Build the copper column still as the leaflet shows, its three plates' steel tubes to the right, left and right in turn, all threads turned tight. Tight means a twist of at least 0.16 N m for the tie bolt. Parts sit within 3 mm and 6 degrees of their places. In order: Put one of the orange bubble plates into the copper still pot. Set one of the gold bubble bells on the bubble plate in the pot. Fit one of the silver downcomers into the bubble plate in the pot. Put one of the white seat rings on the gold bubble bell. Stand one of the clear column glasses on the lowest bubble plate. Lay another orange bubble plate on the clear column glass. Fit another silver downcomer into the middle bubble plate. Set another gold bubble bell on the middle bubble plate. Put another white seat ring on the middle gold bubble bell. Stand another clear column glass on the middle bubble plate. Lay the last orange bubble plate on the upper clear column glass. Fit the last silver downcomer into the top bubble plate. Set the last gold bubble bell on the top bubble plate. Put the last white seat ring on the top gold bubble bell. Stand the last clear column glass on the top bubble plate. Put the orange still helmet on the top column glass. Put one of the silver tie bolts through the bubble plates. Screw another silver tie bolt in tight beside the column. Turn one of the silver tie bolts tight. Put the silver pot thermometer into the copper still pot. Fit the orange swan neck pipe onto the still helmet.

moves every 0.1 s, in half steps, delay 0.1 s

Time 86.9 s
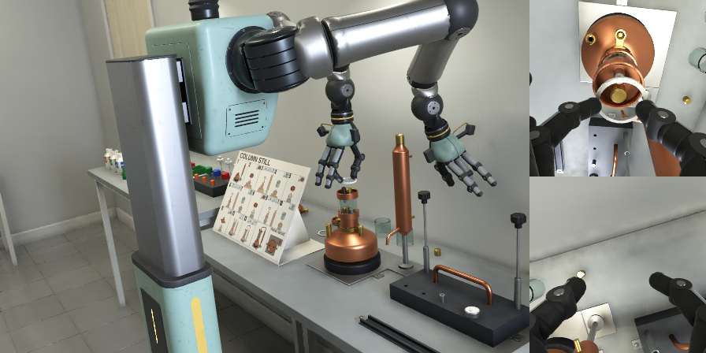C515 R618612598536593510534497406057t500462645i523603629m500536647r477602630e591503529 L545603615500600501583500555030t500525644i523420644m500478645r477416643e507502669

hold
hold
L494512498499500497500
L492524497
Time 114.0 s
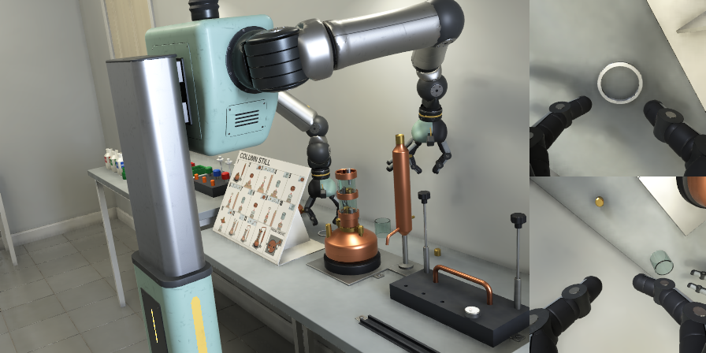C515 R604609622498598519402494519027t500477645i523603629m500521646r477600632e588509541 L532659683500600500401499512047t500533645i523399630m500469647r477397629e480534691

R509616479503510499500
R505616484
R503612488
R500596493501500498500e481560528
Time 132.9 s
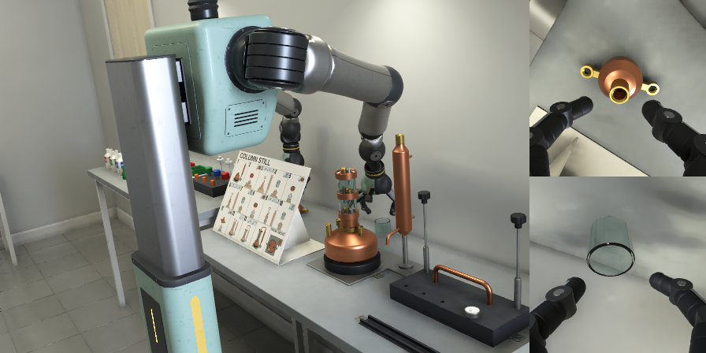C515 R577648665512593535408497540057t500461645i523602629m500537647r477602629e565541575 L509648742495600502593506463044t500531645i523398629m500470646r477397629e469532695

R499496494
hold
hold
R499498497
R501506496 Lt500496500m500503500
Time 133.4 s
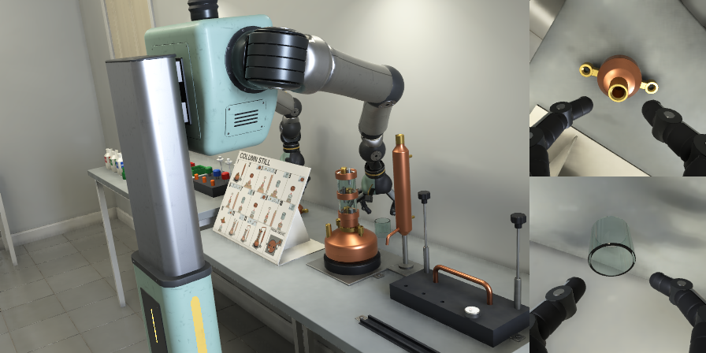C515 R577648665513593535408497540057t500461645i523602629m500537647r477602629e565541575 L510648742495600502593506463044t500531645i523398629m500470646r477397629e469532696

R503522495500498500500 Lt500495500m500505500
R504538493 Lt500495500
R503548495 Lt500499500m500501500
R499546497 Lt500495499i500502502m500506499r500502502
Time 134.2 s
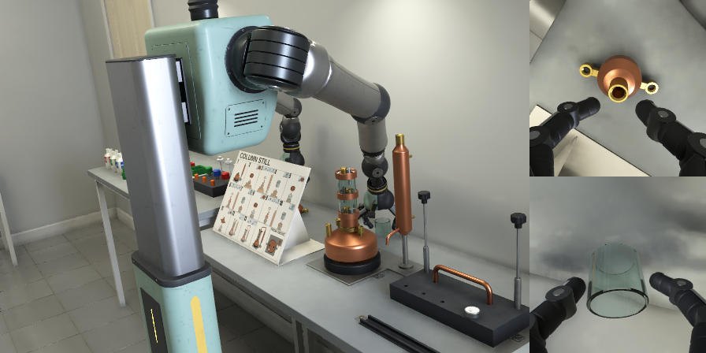C515 R578661664512593535408497539057t500461645i523602629m500537647r477602629e557550577 L510648742495600502593506463031t500526645i523398630m500476646r477400632e469532696

Li500496496m500499500r500496496
Li500496496r500496497
Rt500503500m500496500 Lt500500499i500496496r500496496
Rt500505500m500495500 Li500498498r500497497
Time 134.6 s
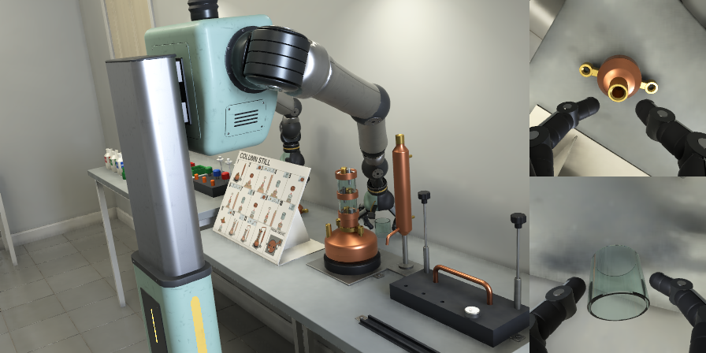C515 R578661664512593535408497539057t500461645i523602629m500537647r477602629e557550577 L510648742495600502593506463032t500526646i523400632m500476646r477400631e469532696

Rm500495500 Lr500499499
Rt500505500m500495500
Rt500505500m500495500
Rt500505500m500494500
Rt500503499m500494498r500499501 Li500497498
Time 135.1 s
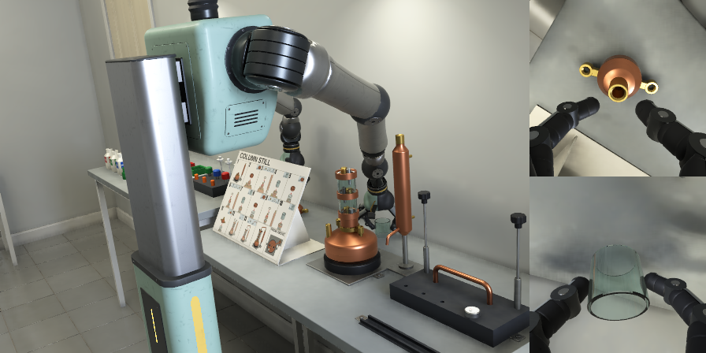C515 R578661664512593535408497539046t500467645i523602629m500531647r477602629e557550577 L510648742495600502593506463032t500525645i523401633m500476646r477397629e469532696

Rt500507498i500498502m500488496r500494505
Rt500511497i500496504m500482495 Li500496496
Ri500494505m500484496r500494505
R499488497t500512498i500494505m500484496r500494505
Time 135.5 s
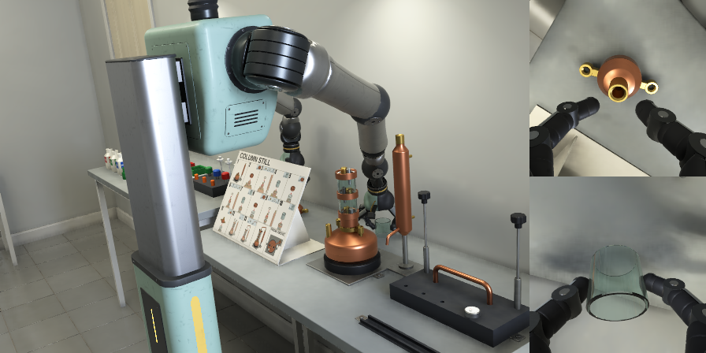C515 R578661664512593535408497539044t500467645i523600631m500529646r477598633e557550577 L510648742495600502593506463032t500526645i523399630m500476646r477397629e469532696

R498472496i500494505r500493505
R499450494i500493505r500493505
R500426493i500493504r500493504
R498404492i500493504r500493504
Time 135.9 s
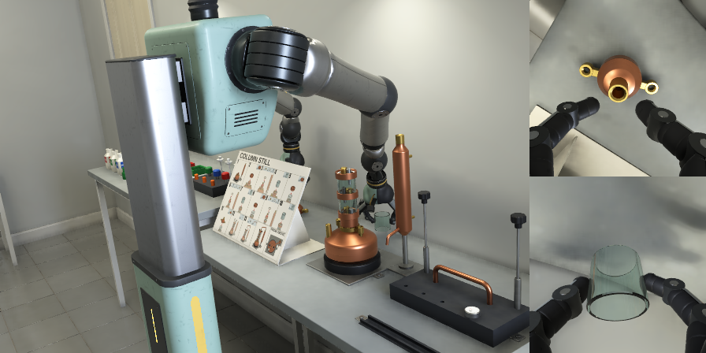C515 R578654664512593535408497539044t500468645i523592637m500529646r477590639e561546576 L510648742495600502593506463032t500526645i523397629m500476646r477397629e469532696

R494384487i500493504r500494503
R492374480i500493504r500494503
R487374472i500494503r500494503
R480380461i500494503r500495503
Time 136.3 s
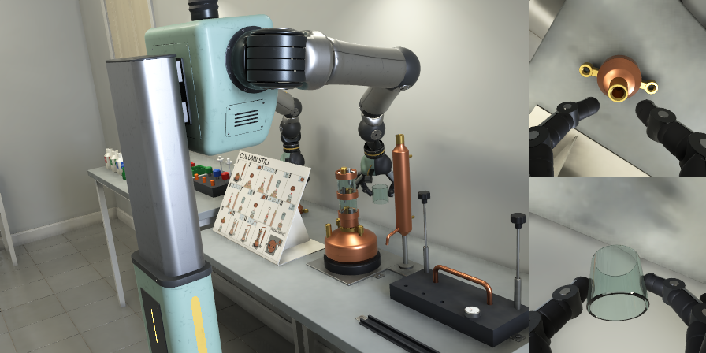C515 R577629661512593536408497539044t500468645i523584642m500529646r477583643e573531569 L510648742495600502593506463032t500526645i523397629m500476646r477397629e469532696

R476384449e536428456
R468394436500498500500i500496502r500497501e532432451
R457408424r500499500e529444445
R449414417e523450450
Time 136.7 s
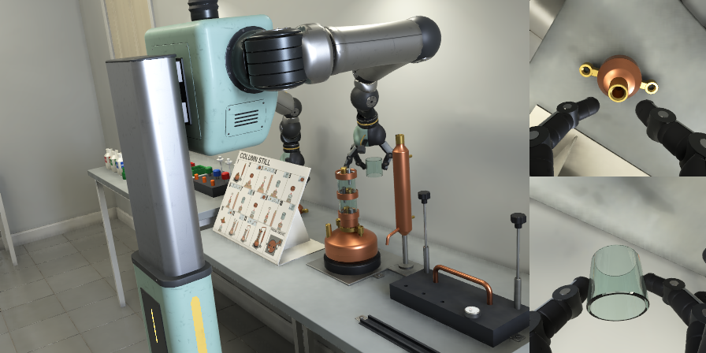C515 R571605650512592536408497538044t500468645i523579644m500529646r477578645e582515558 L510648742495600502593506463032t500526645i523397629m500476646r477397629e469532696

R444418418e515452459
R439422422e509454465
R436430419e505454467
R438446419e503458471
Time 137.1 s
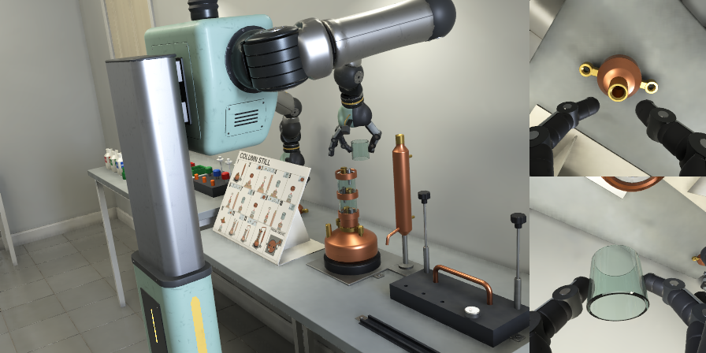C515 R558587633512592537408497538044t500468645i523578645m500529646r477578645e586504547 L510648742495600502593506463032t500526645i523397629m500476646r477397629e469532696

R447464420e499454473
R460482433e494454480
R472494451
R485498471
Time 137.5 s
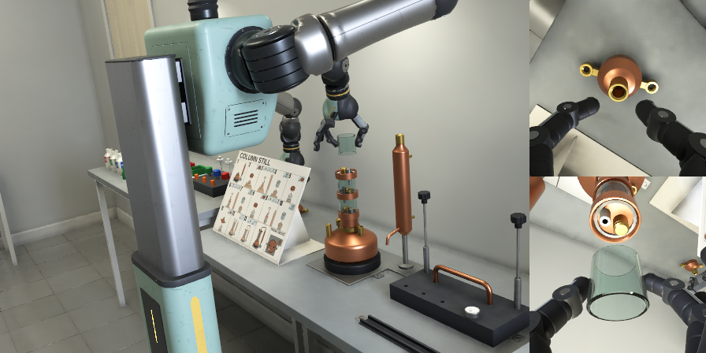C515 R548580618512592537408497538044t500468645i523578645m500529646r477578645e586493540 L510647742495600502593506463032t500526645i523397629m500476646r477397629e469532696

hold
R498500496
R498500496
hold
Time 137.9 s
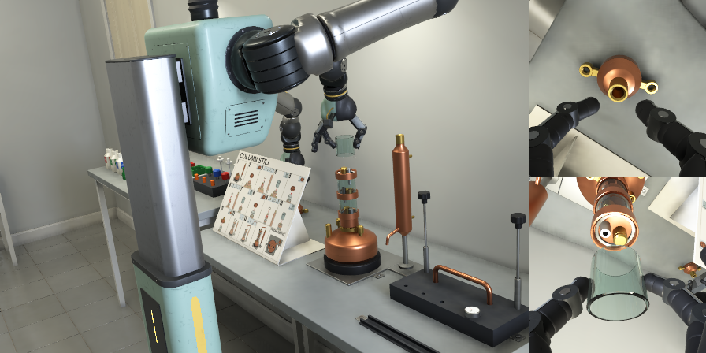C515 R547580616512593536408497538044t500468645i523578645m500529646r477578645e586493539 L510648742495600502593506463032t500526645i523397629m500476646r477397629e469532696

hold
R498510496 L497508498
R498524496498500499500 L496522499
R496536495 L497532498
R496542495498500499500 L499534497
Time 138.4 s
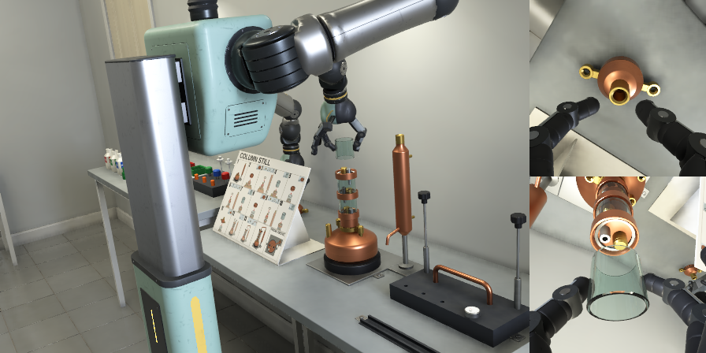C515 R546583615512593536408497538044t500468645i523578645m500529646r477578645e586494540 L509650742495600502593506463032t500526645i523397629m500476646r477397629e470534695

R497536493 L498526499
R499524494 L498514496
R498516496 L498504496
R497512498
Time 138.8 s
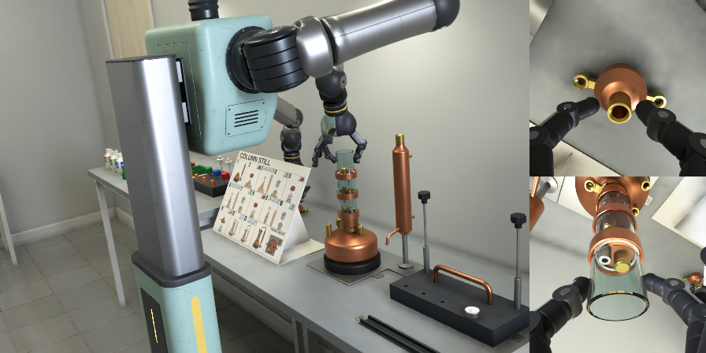C515 R546591615512593535408498538044t500468645i523578645m500529646r477578645e587500543 L509656742494600502593506463032t500526645i523397629m500476646r477397629e473540692

hold
hold
hold
Rt500506499m500492499 Lt500497500m500502500
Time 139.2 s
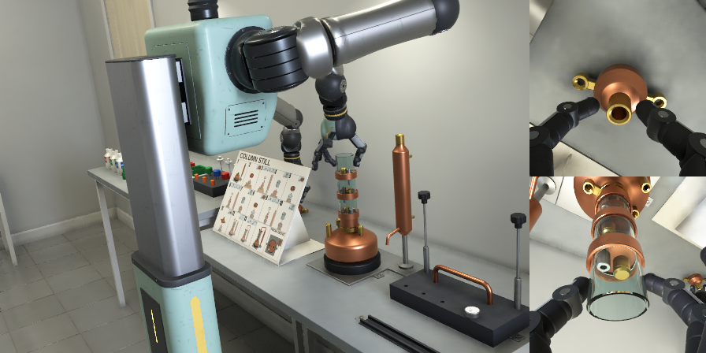C515 R546593615512593535408498538044t500468645i523578645m500529646r477578645e587501543 L509657742495600502593506463032t500526645i523397629m500476646r477397629e474540692

Rt500501500m500499500 Lt500496500m500504500
Rt500499500m500501500
Rt500499500 Lt500496500m500504500
Rt500499500 Lt500496500m500504500
R499496497t500498500m500500499 Lt500496500
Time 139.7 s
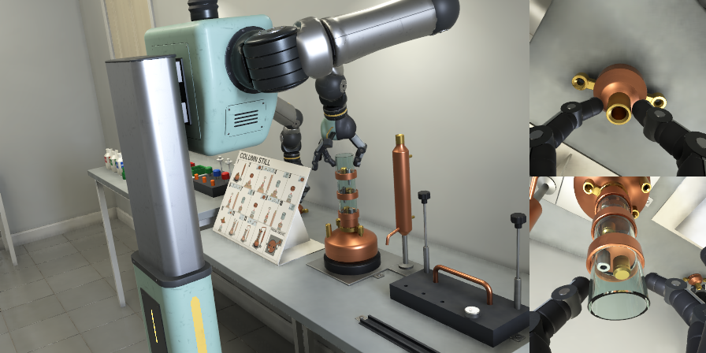C515 R546593615512593535408498538047t500466645i523578645m500532647r477578645e587501543 L509657742495600502593506463024t500522645i523397629m500480646r477397629e474540692

R499482497t500495500i500502499m500505500r500502499 Lt500501500m500504500
R499466497t500494500i500512494m500506500r500513493 Lm500504500
R499452497t500496500i500517491r500514492 Lt500499500m500501500
R502442494t500499500m500502500r500514492e494456484 Lt500495499i500502502m500506498r500502502
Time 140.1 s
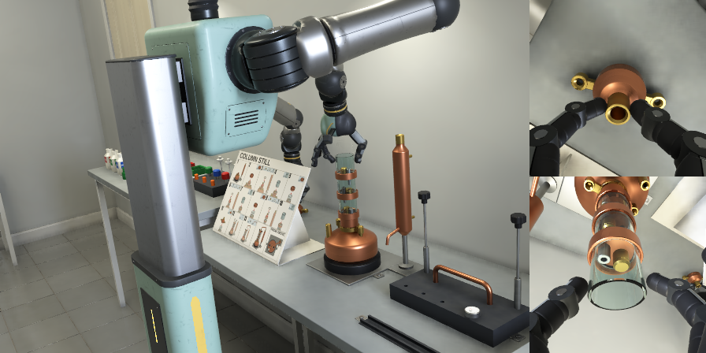C515 R546589615512593535408498538054t500463645i523581643m500535646r477582643e587499542 L509657742495600502593506463020t500521645i523397629m500483646r477397629e474540692

R517436482497494501500i500513491r500513491 Lt500490497i500505504m500511495r500506505
R533438464496486502500r500510492 L498494496t500489496i500506505m500514494r500506505
R553448437489470505500i500506494 L499482494500500500500i500506505r500506505
R570458415482454505500i500504496r500503497 L501470491i500506505m500514495r500506505
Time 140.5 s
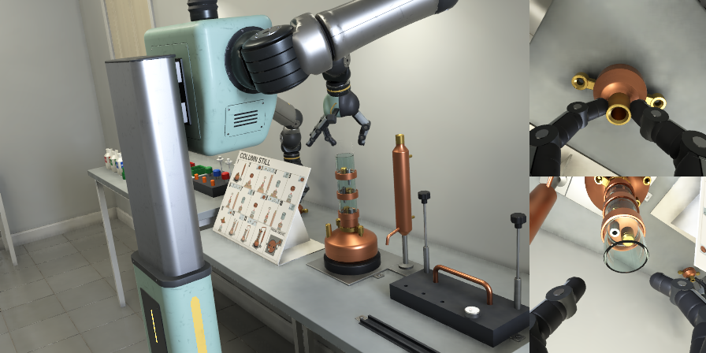C515 R549576612510594534406498534057t500461645i523598633m500537646r477599632e587490533 L509657742495600502593506463017t500519644i523401632m500485646r477401633e474540692

R574478402479444503500 L506460480t500490497i500506505r500506505
R574500398477438502500r500503498e493492405 L510456466i500507505r500507505
R575524403477438499500e490486436 L520448448i500507504
R576544416478438497500r500504496e491486470 L526442431i500507504
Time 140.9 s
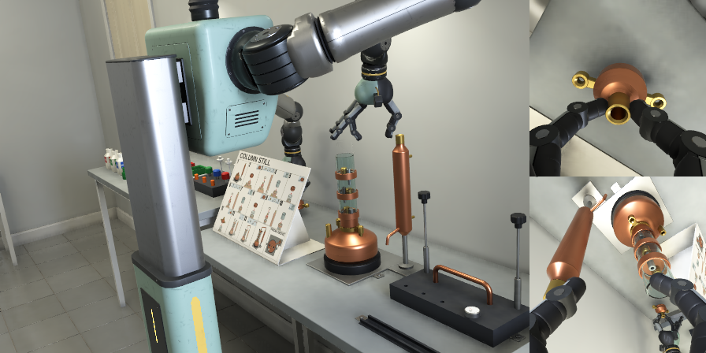C515 R565572591496598521400497494057t500461645i523602629m500537646r477599632e588490507 L511650738495600502593506463016t500518644i523408638m500484646r477408638e469533696

R577566431477440495500e498492503 L533434417i500507504r500503502
R573580443479442491500r500502498e506506523 L540430407499502502500i500507504m500515494r500503502
R558582459486456493500e512522529 L539428404499506502500
R538576475492474495500e513532523 L535428403497510501500i500505502
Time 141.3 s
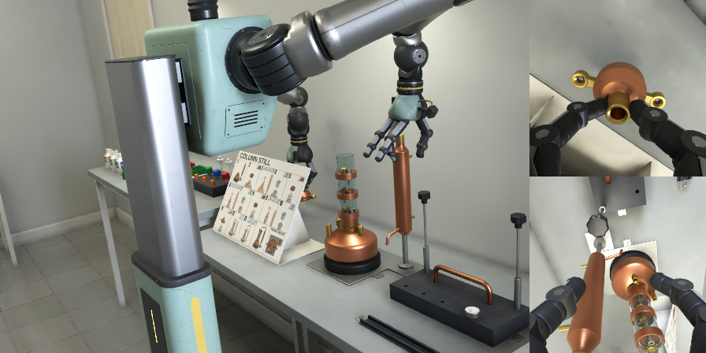C515 R582585576494600503412496452057t500461645i523602629m500537646r477602629e587489504 L518636722495600503593506463016t500518645i523416643m500484646r477412641e464522699

R519558486496488495500e513538513 L533424402498512499500
R504536493 L528424406500514500500
R499518497 L526420405499514502500
R498504496501498498500 L524420408499514502500e532458488
